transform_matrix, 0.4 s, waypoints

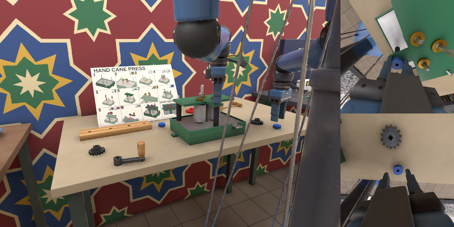R 309 -335 54, -1 0 -100, 26 -96 0, 46. L 345 -43 158, 0 0 -100, 82 -57 0, 31. Base. Camera -300 420 337, 88 -37 -29, -39 -92 -2
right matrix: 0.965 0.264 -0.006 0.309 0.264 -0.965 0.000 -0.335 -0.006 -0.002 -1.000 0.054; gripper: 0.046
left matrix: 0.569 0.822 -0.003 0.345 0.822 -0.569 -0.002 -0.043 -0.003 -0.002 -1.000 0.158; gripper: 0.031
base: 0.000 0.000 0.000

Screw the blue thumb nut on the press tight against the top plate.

right matrix: 0.965 0.264 -0.006 0.310 0.264 -0.965 0.000 -0.335 -0.006 -0.002 -1.000 0.054
left matrix: 0.997 0.074 -0.004 0.345 0.074 -0.997 0.002 -0.043 -0.003 -0.002 -1.000 0.157; gripper: 0.021
